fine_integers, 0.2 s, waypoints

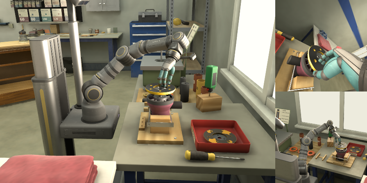R 444 -213 191, -10 -13 -99, -54 -83 16, 28, tips 13 19 104, 18 59 105, 3 61 105. Base. Camera 397 -1211 521, -7 94 -34, 100 7 -2
44380,-21326,19077,28620,-8477,-867,2784,1292,1918,10395,1786,5865,10459,340,6060,10472,0,0,0

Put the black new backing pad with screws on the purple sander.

44498,-21719,17872,28590,-8467,-799,1288,1400,3677,9894,1754,4747,10170,342,5352,10259,1,1,-2
